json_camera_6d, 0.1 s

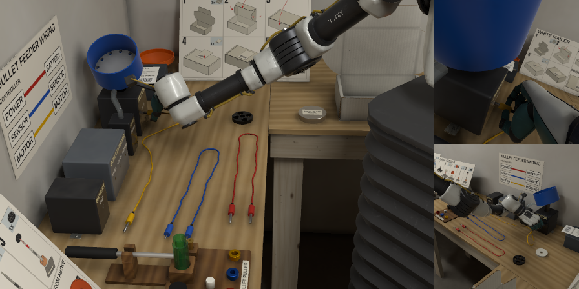R -174 -82 1587, -30 66 69, 8 -70 71, 1, tips 18 34 106, 18 57 108, 6 45 63, -10 43 56, -22 42 51. Base. Camera 809, -4 -85 -53
{"arm": {"position": [-0.174, -0.082, 1.587], "rotation": [-0.950, -0.271, -0.155, 0.084, -0.699, 0.710], "gripper": 0.001, "thumb": [0.018, 0.034, 0.106], "index": [0.018, 0.057, 0.108], "middle": [0.006, 0.045, 0.063], "ring": [-0.010, 0.043, 0.056], "little": [-0.022, 0.042, 0.051]}, "base": [0.000, 0.000, 0.000]}

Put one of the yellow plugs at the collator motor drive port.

{"arm": {"position": [-0.174, -0.083, 1.586], "rotation": [-0.950, -0.271, -0.155, 0.084, -0.699, 0.710], "gripper": 0.004, "thumb": [0.018, 0.031, 0.106], "index": [0.018, 0.060, 0.108], "middle": [0.006, 0.045, 0.063], "ring": [-0.010, 0.043, 0.055], "little": [-0.022, 0.042, 0.051]}, "base": [0.000, 0.000, 0.000]}
